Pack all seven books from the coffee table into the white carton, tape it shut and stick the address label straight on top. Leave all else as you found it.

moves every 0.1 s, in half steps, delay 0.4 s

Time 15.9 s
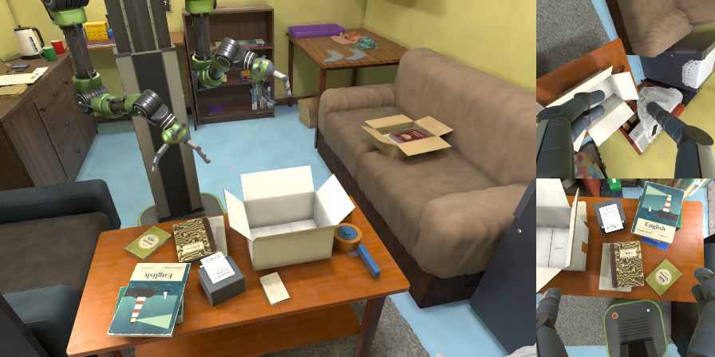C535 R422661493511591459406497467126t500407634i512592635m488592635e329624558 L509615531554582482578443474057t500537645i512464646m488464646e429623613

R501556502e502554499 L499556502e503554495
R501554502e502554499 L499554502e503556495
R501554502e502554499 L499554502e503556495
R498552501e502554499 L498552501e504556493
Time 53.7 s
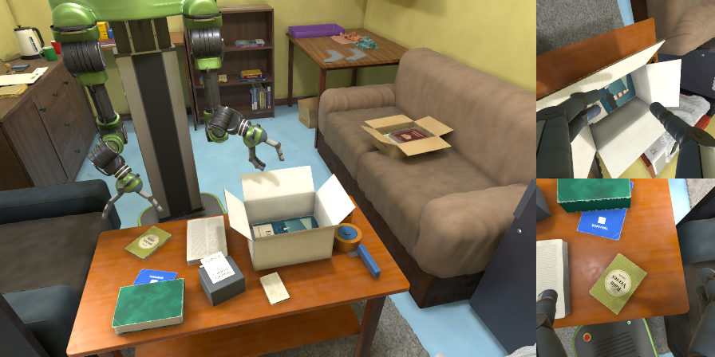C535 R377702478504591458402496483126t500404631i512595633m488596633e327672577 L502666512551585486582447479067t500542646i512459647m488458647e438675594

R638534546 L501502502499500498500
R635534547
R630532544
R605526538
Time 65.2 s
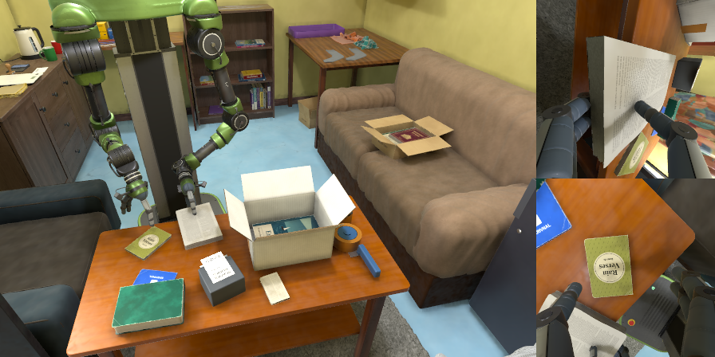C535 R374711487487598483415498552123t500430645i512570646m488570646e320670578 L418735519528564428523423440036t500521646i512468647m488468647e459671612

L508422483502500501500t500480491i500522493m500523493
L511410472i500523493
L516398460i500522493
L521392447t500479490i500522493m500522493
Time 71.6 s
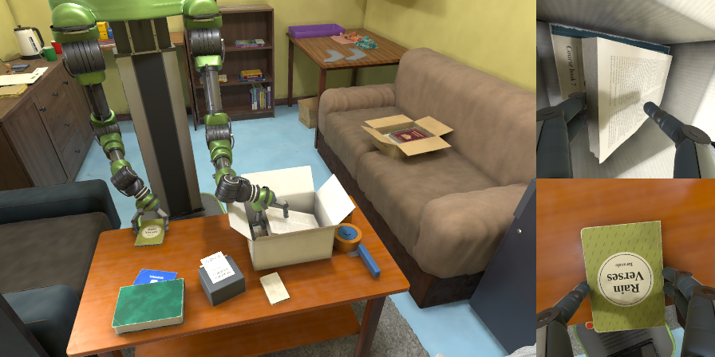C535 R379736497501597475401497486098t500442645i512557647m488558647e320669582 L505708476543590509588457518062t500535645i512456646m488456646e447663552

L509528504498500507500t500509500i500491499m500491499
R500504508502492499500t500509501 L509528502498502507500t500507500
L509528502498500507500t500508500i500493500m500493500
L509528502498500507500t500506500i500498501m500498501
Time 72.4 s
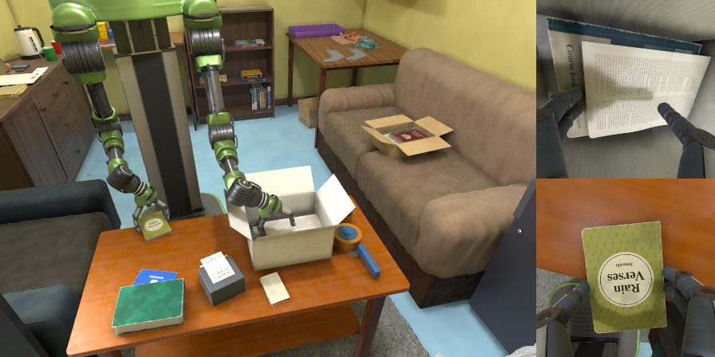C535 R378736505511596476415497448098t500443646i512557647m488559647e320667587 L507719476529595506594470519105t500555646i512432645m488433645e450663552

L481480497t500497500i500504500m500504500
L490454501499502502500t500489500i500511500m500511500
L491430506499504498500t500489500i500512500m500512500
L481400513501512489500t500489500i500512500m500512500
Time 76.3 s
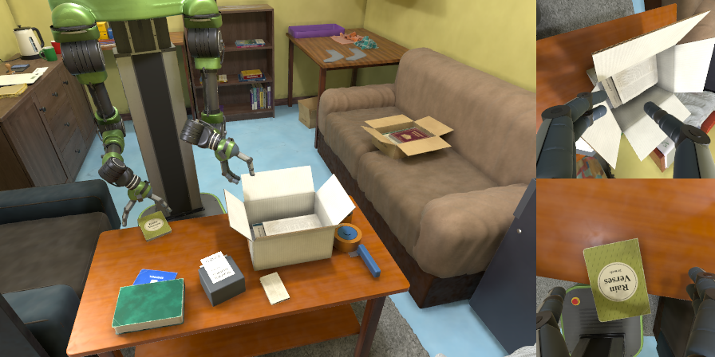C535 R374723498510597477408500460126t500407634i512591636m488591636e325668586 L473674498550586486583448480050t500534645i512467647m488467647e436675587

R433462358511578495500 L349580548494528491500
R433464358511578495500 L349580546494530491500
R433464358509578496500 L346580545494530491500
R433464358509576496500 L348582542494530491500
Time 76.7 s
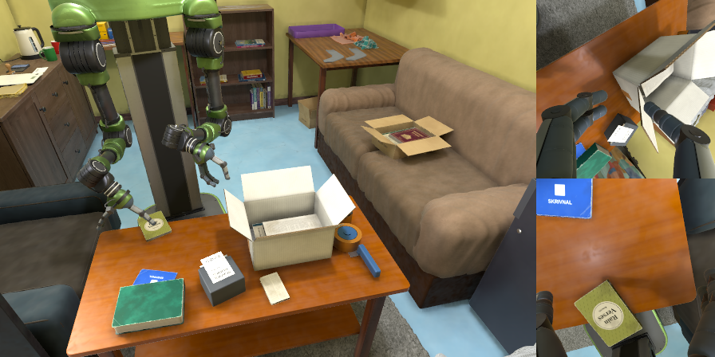C535 R364716475504598480400504503126t500399629i512600630m488598632e334673571 L449685508552581473575442469050t500534645i512467647m488467647e441675604

R433462358509576496500 L348582542494528491500
R435462358509576494500 L348582542494530491500
R435462358509576494500 L349584540496534491500
R436462362509576496500 L353586537496534491500
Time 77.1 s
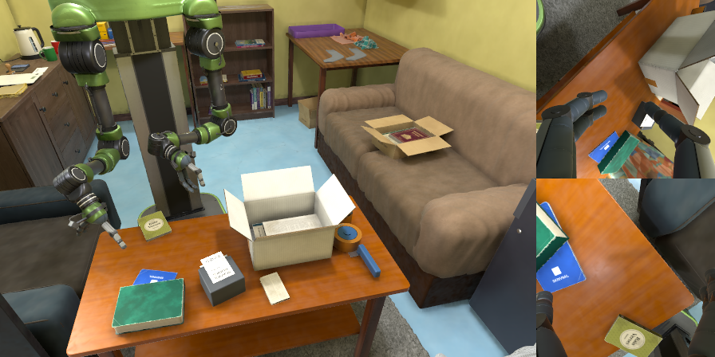C535 R352709451499599487412506547126t500399629i512600630m488599631e336675551 L424698516551577461565436459050t500534645i512467647m488467647e445674605

R437462366509574496500 L356590534496532491500
R446468384507564496500 L362594526494528491500
R460476411503548497500 L370596518494524491500
R475486447502530499500 L392592506496520493500
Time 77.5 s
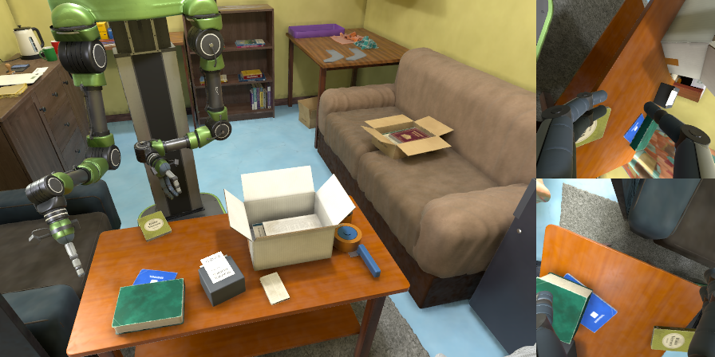C535 R341703427499600494441504581126t500399629i512600630m488599631e335672528 L399711522548571449553430452050t500534645i512467647m488467647e439675598

R487494474 L426578493497516497500
L457558487499510498500
L482534488
hold
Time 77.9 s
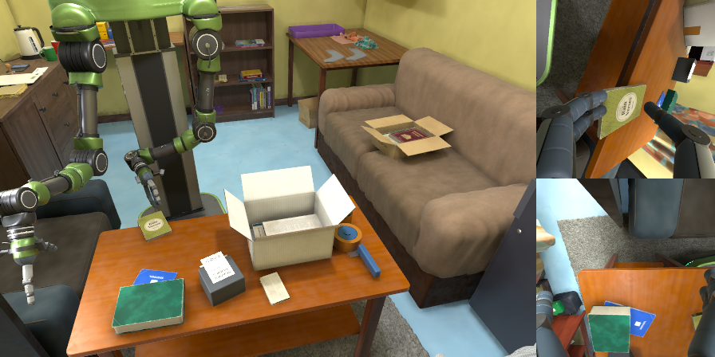C535 R331698406500600500476500597126t500399629i512600630m488599631e333663507 L375726526543566438539425447050t500534645i512467647m488467647e422674593

hold
hold
hold
hold
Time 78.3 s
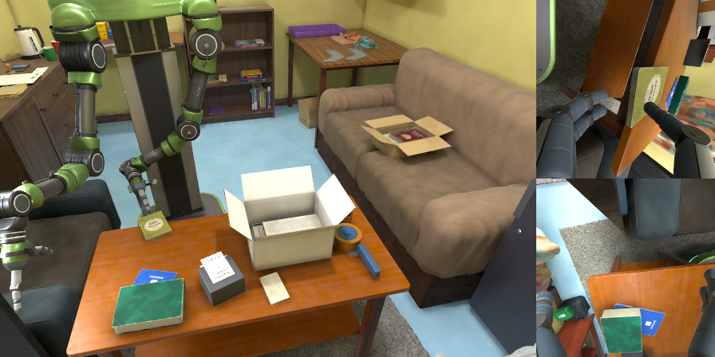C535 R329697403500600500482500598126t500399629i512600630m488599631e333662504 L365737525541564435533423446050t500534645i512467647m488467647e407670589

hold
R503500503
hold
R503498503
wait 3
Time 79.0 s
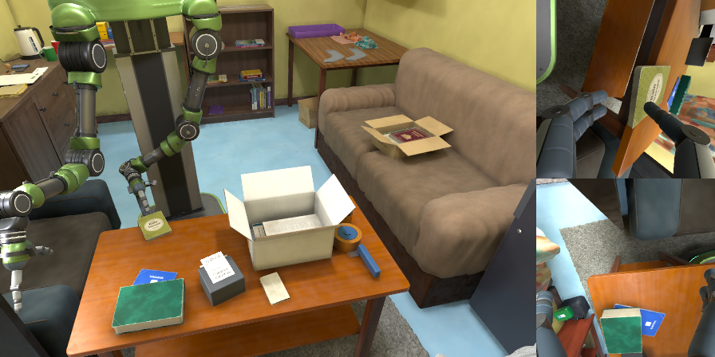C535 R330697403500600500482500598126t500399629i512600630m488599631e333662504 L365737524540564435534423445050t500534645i512467647m488467647e407670589

L510502485
L520502468500502500500
L529502455
L532502450t500496500i500504500m500504500
L529502455t500495500i500505500m500505500
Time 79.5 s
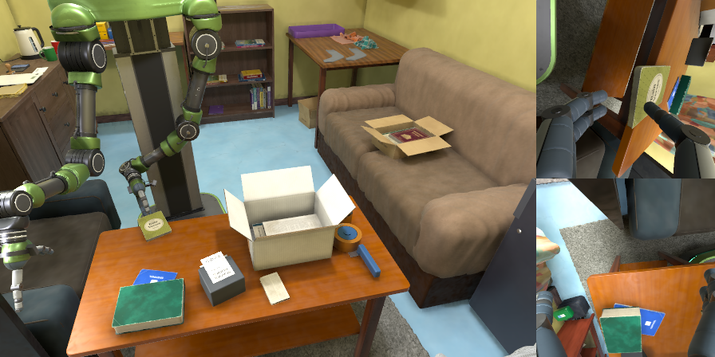C535 R330697403500600500482500598126t500399629i512600630m488599631e333662504 L365737524540564435534423445050t500534645i512467647m488467647e407670589

L523502463t500495500i500505500m500505500
L515502477498500501500t500495500i500505500m500505500
Lt500495500i500505500m500505500
Lt500495500i500505500m500505500
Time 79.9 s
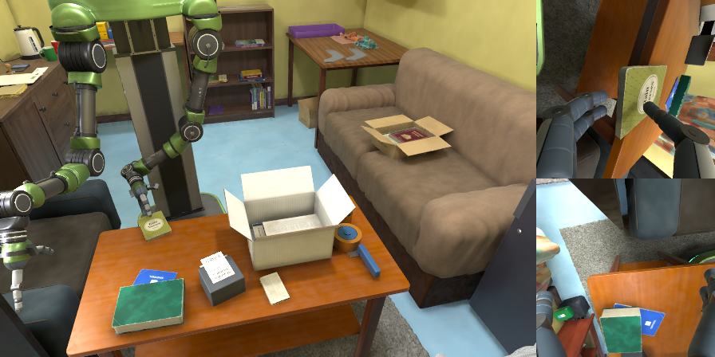C535 R330697403500600500482500598126t500399629i512600630m488599631e333662504 L370737517540565435533424445047t500532645i512469647m488468647e411671588

Lt500495500i500505500m500505500
Lt500495500i500505500m500505500
Lt500495500i500505500m500505500
L501500502t500495500i500505500m500505500
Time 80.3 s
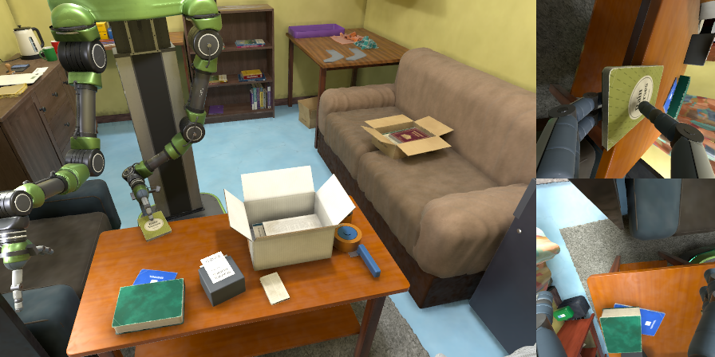C535 R330697403500600500482500598126t500399629i512600630m488599631e333662504 L372737513540564435533423445034t500526645i512475647m488474647e413671587

Lt500495500i500505500m500505500
Lt500495500i500505500m500506500
Lt500495500i500499500m500506500
Lt500499500i500501500m500501500
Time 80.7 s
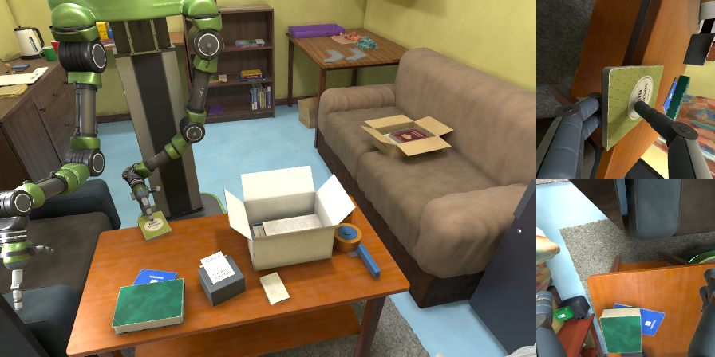C535 R330697403500600500482500598126t500399629i512600630m488599631e333662504 L372737513540564434533423445022t500520645i512480647m488480647e413671587

Lt500489495i500510496m500509496
L501494498t500479489i500519493m500518492
L504480493t500472483i500523489m500524488
L509458487t500474485i500522490
L513432480t500476487m500523489
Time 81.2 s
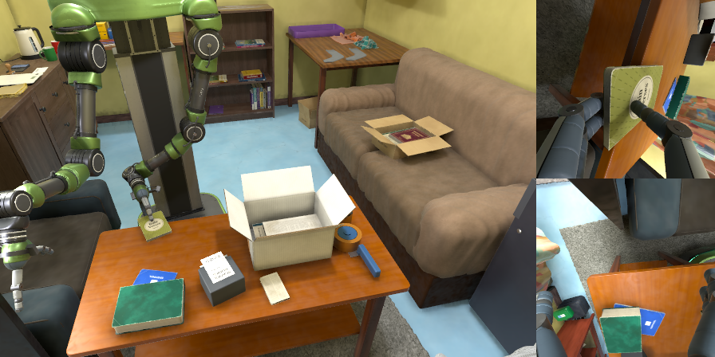C535 R330697403500600500482500598126t500399629i512600630m488599631e333662504 L373737513540564434533423445015t500515646i512482647m488484648e413671587

L516412475t500478488
L519396470
L518388473
L515380479t500477487m500519491
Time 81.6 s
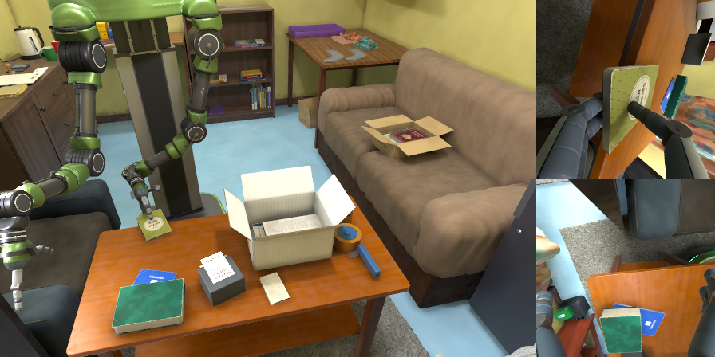C535 R330697403500600500482500598126t500399629i512600630m488599631e333662504 L373734512540564434533423445007t500510642i512486646m488486646e415672588

L523376486498496499500
L543374489498488499500
L563376487497478497500
L579380487497474497500
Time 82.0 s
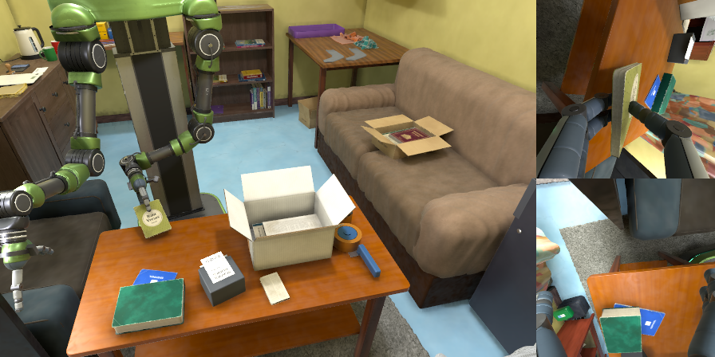C535 R330697403500600500482500598126t500399629i512600630m488599631e333662504 L376717507539565435534424445005t500511643i512488645m488489645e423674590

R507502502498492507500 L593384486497470497500
R515504502497478519500 L601390484499468496500
R526504504494462533500 L609394481499466496500
R534504503493448543500 L612400479497466497500
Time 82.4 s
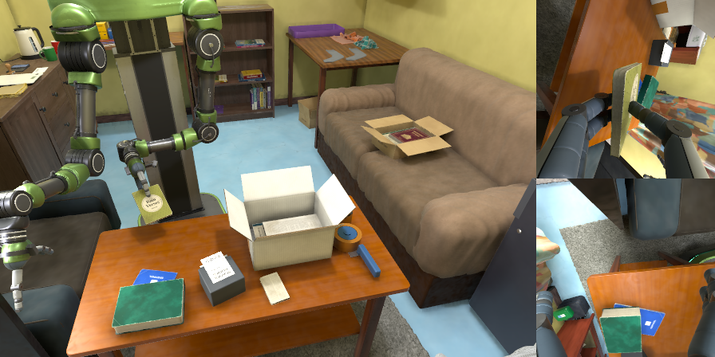C535 R330697403500600500482500598126t500399629i512600630m488599631e333662504 L382696504543565437536424447005t500511643i512488645m488489645e427674591

R536506505492442548500 L616406477497466497500
R538508504492438550500 L619412479497466497500
R538508504491438552500 L620422478497464497500
R538508504491438552500 L624434475497464497500
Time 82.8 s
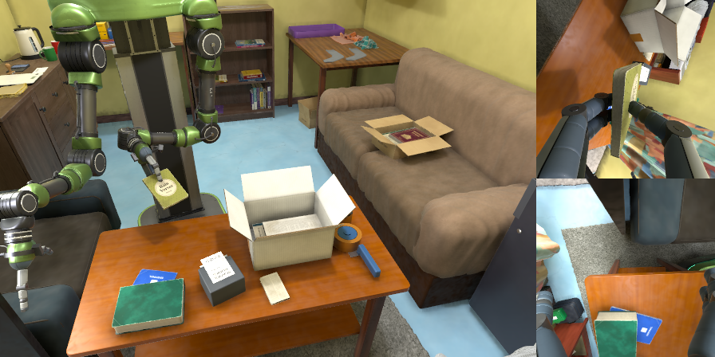C535 R331697403492600498472500596126t500399629i512600630m488599631e334662505 L398677501555564446544423454005t500511643i512488645m488489645e428674590

R537508507491438552500 L629448472497464497500
R535508507492438550500 L635462470498466494500
R535508507492438550500 L639476469498464494500
R535510505491438550500 L643490468499464496500
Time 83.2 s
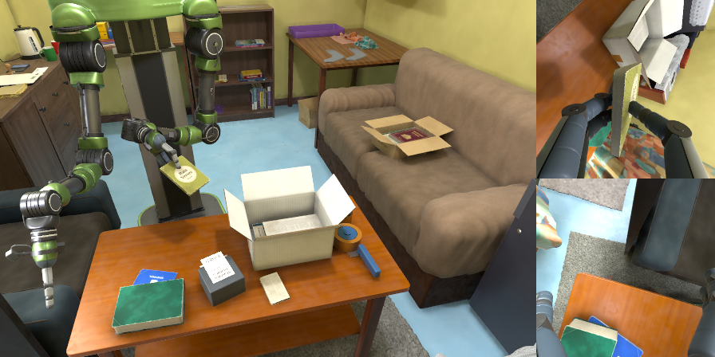C535 R337698403466593486442491581126t500399629i512600630m488599631e339665509 L419662498565563457552422464005t500511643i512488645m488489645e428674587

R535510507491438550500 L644500466497464497500
R533510506491438550500 L646508465497466497500
R533508506491438550500 L648516465499466496500
R531510506492438550500 L647520463499466496500
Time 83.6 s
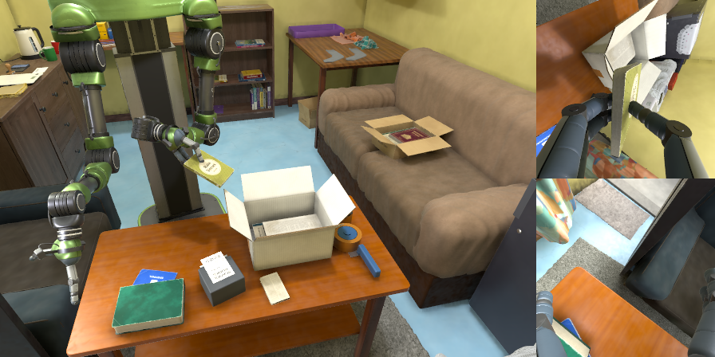C535 R342699403449579466422473556126t500399629i512600630m488599631e343667516 L441654493574561471556421476005t500511643i512488645m488489645e428673581

R531510506491438550500 L647524463499464496500
R531510506491438550500 L647526463497464497500
R531510506491438550500 L647530463497466497500
R528508505491438550500 L644532464497468497500
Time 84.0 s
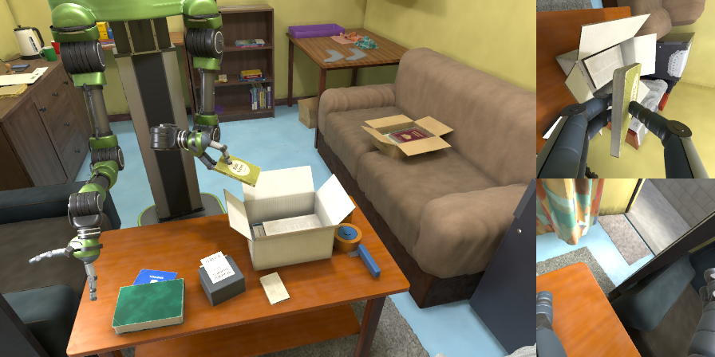C535 R348700404445561443417451528126t500399629i512600630m488599631e343670524 L466654487579560487559420489005t500511643i512488645m488489645e431672573

R524506504492448541500 L617528471497474497500
R516506504496468526500 L570520483
R507502502 L530510494
hold
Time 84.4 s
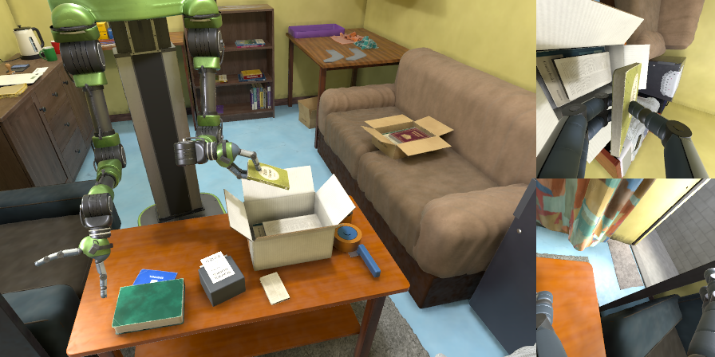C535 R353701404455542421429429503126t500399629i512600630m488599631e342672531 L491658481581559504559419502005t500511643i512488645m488489645e437668561

L500502500500500500500
L498502501
hold
R501500502499496502500 L502502499
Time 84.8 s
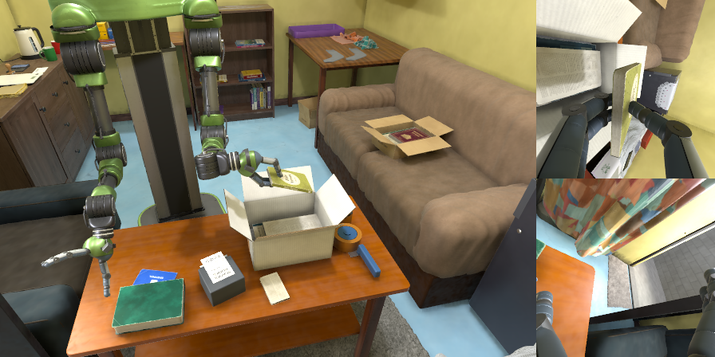C535 R357702404467532411444417490126t500399629i512600630m488599631e341673535 L506662478581558513557418509005t500511643i512488645m488489645e442664553

R509502502496478518500 L518512497500496500500
R518506504494460533500 L533522493499494498500
R524508504493446543500 L531522494499494498500
R526510504492440548500 L520514497
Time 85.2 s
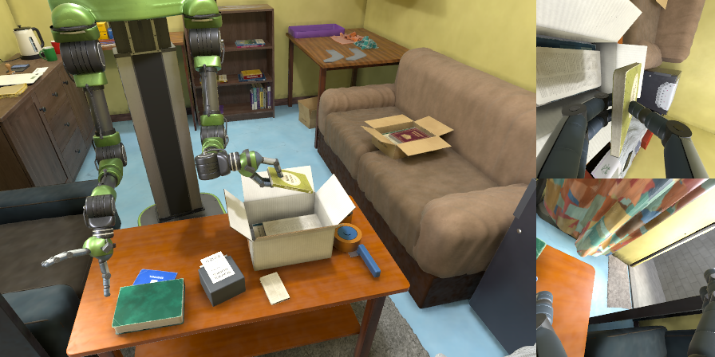C535 R357702404467533411445417490126t500399629i512600630m488599631e341673535 L506662478581558513557418509005t500511643i512488645m488489645e442664553

R528508503492438550500 L506506500500498500500
R528508503491436550500
R528508503491436550500
R527508501491436550500 L500500500
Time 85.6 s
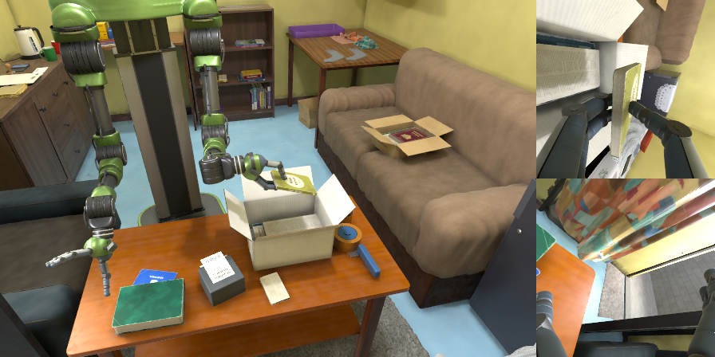C535 R359702404480526406460410484126t500399629i512600630m488599631e341674537 L510664477581557515556418510005t500511643i512488645m488489645e444663551

R529508501491438550500
R529506501492438550500
R529506501492438550500
R529506501492436550500
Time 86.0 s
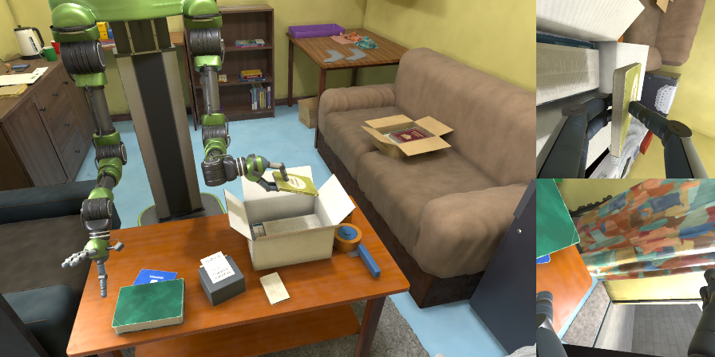C535 R365703404509520402495402480126t500399629i512600630m488599631e339674539 L511665477580557516556418511005t500511643i512488645m488489645e444662550

R529506501491436550500
R529504499491436550500
R529504499491436550500
R529506499492438550500
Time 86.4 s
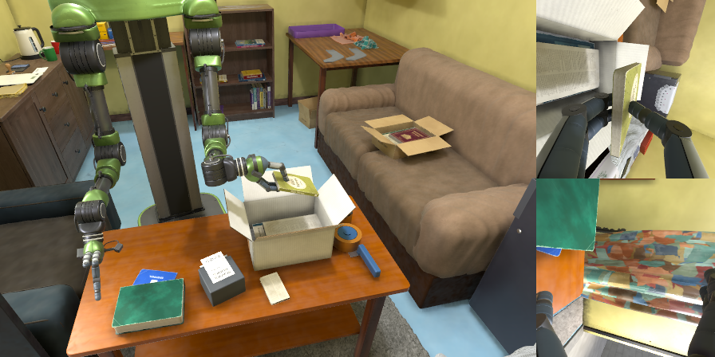C535 R370704404537522410529405489126t500399629i512600630m488599631e339674538 L511665476580557516556418511005t500511643i512488645m488489645e444662550

R531504498491438550500
R531504500491438550500
R531504500491436552500 Lt500478488
R531502498491436552500
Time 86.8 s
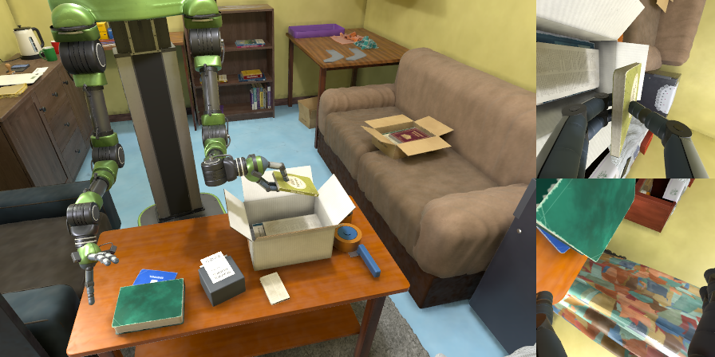C535 R376706404560532427556418510126t500399629i512600630m488599631e339673532 L511665476580557516556418511005t500511643i512488645m488489645e444662550

R532504498492438550500
R535504499492438550500
R535504499491438550500
R533502500491438550500
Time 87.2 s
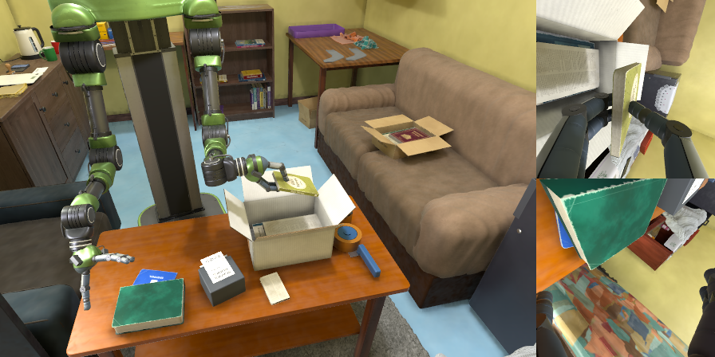C535 R381707404571549449569437537126t500399629i512600630m488599631e340671525 L511665476580557516556418511005t500511643i512488645m488489645e444662550

R535502499491438550500
R535502499491438550500
R535504499491436550500
R535504499491438550500
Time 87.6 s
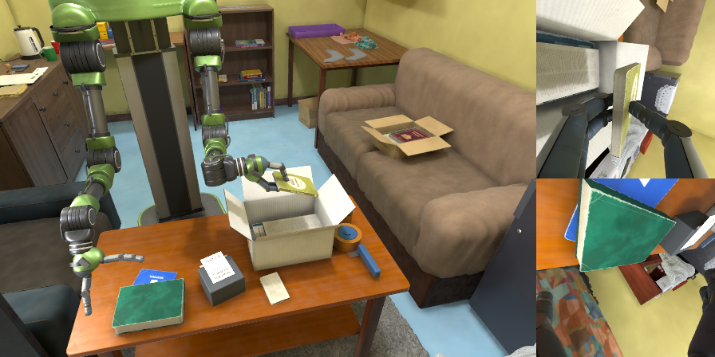C535 R387708404568568473565460564126t500399629i512600630m488599631e343667516 L511665476580557516556418511005t500511643i512489645m488489645e444662550

R535504501491438550500
R537502500489438551500
R537504500489438551500
R535504501491438550500
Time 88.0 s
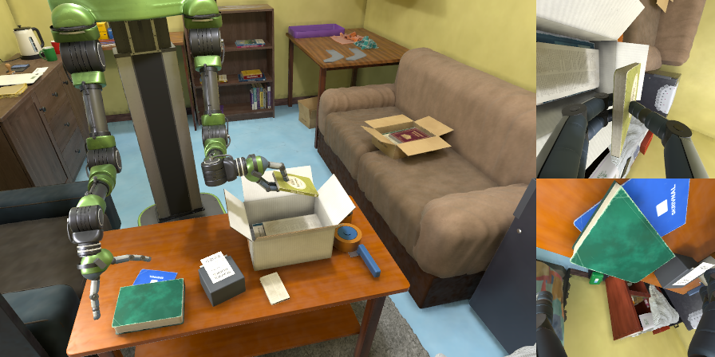C535 R392709404552585491546481587126t500399629i512600630m488599631e348663508 L511665476580557516556418511005t500511643i512489645m488489645e444662550

R533504501492442548500
R530504502492450541500
R519504503493466527500
hold
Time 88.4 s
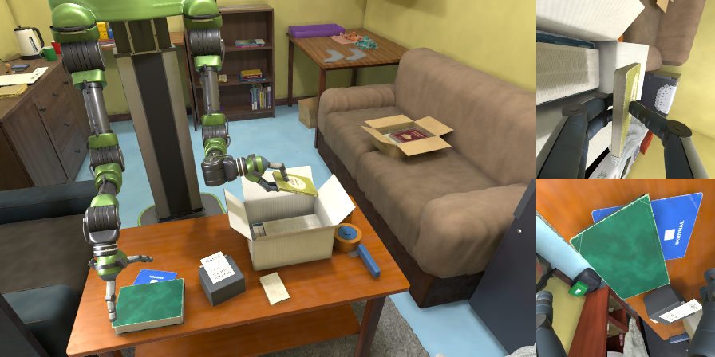C535 R398710404527596500514496599126t500399629i512600630m488599631e355659503 L511665476580557516556418511005t500511643i512489645m488489645e444662550

R503500503499494504500
R501500502
hold
hold
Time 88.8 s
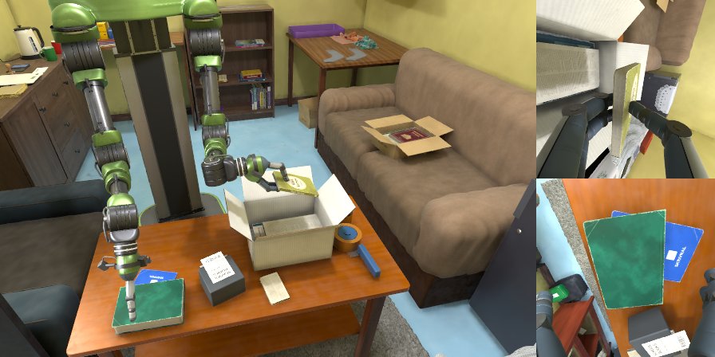C535 R402710404502600500485500599126t500399629i512600630m488599631e361655500 L511665476580557516556418511005t500511643i512489645m488489645e444662550

R499514504 L507516504499500504500
R498530507 L516536506498500509500
R497556511 L536572509496500518500
R497574513500502500500 L551604511494500524500
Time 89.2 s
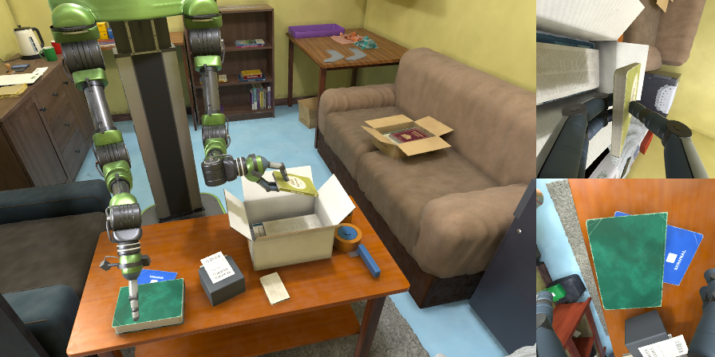C535 R403710404500600500482500598126t500399629i512600630m488599631e362655500 L511665476580557516556418511005t500511643i512489645m488489645e444662550

R499578513 L560626515493500529500
R500572508 L557630514493500529500
R499558504 L542614512495500522500
R499546502t500504503i500496503m500495503 L527592507
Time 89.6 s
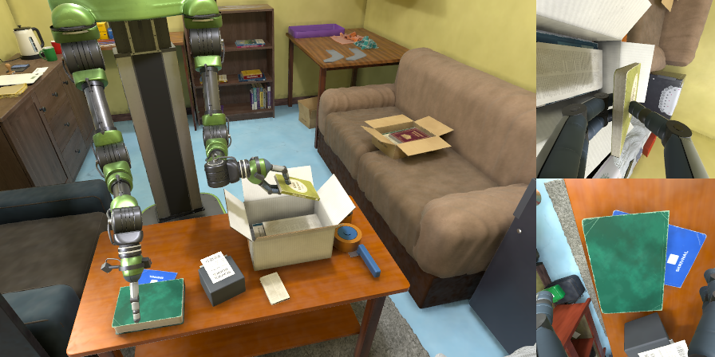C535 R403714405500600500482500598126t500399629i512600630m488599631e362655500 L513670477578561515560421512005t500511643i512489645m488489645e445663551

R498528501t500512509i500488508m500487509 L514568505
Rt500512508i500488507m500487508 L507552504t500483492i500515494m500515494
Rt500510506i500490506m500490507 L505540505499500502500t500494497i500505498m500505498
Rt500509506i500491506m500489507 L505534503t500501500i500499500m500499500
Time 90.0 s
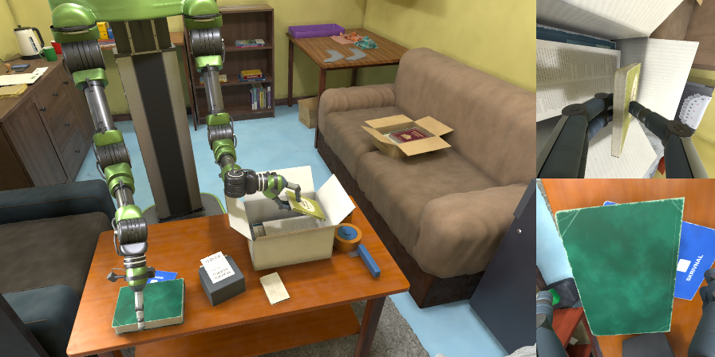C535 R403727407500600500483500599126t500399629i512600630m488599631e362655500 L523691479567573513572432514005t500511643i512489645m488489645e450663552

Rt500512508i500488508m500487508 L498524501498500507500t500501499i500498500m500498500
Rt500511507i500488507m500487506 L491512498497500511500t500499499i500499500m500499500
Rt500501501i500495503m500498501 L485506498497500513500t500501500i500499500m500499500
Rt500511504i500493502m500489504 L483504498498500515500t500507501i500494500m500494500
